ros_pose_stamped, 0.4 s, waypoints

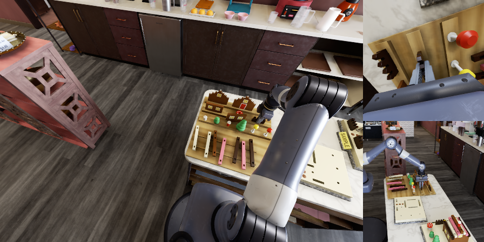R 635 -66 51, 0 1 -100, -100 -5 0, 10. Base. Camera 9 180 752, 53 21 -82, 37 -93 0
pose: {position: {x: 0.6347, y: -0.0662, z: 0.0511}, orientation: {x: -0.725, y: 0.689, z: 0.002, w: 0.004}}
gripper: {position: 0.0098}
base: {forward: 0.0000, left: 0.0000, turn_left: 0.000}

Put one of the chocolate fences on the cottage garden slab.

pose: {position: {x: 0.6328, y: -0.0676, z: 0.0803}, orientation: {x: -0.724, y: 0.689, z: -0.002, w: 0.002}}
gripper: {position: 0.0067}
base: {forward: -0.0001, left: -0.0001, turn_left: 0.000}
